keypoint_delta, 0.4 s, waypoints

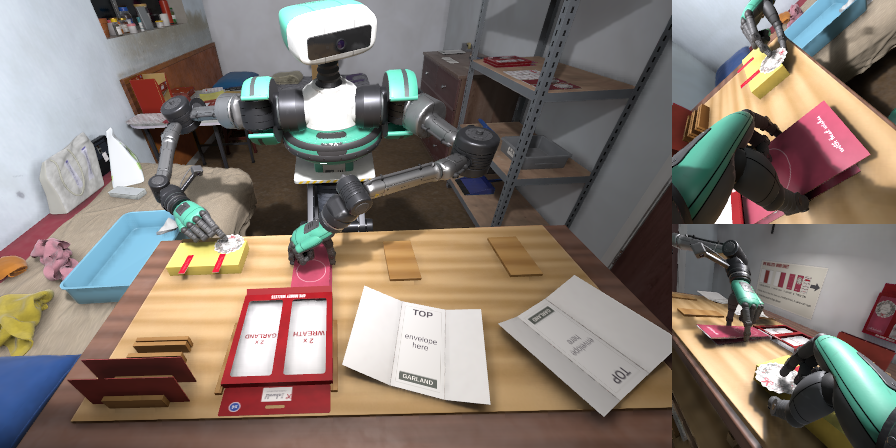R -320 495 615, 62 77 -17, 42 -50 -76, 18, tips 15 24 124, 15 69 126, 6 44 75, -10 40 66, -21 39 60. L -83 512 533, 0 100 2, 100 0 -4, 56, tips 15 2 124, 15 -94 125, 6 -44 66, -10 -41 59, -22 -41 53. Base. Camera 542, -3 60 80, 100 5 0

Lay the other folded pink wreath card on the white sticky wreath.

R501501492500500500500500500t500500500i500500500m500500500r500500500l500500500 L499504489487501495517501494t500492501i500508501m500500500r500500501l501501501 B500500500
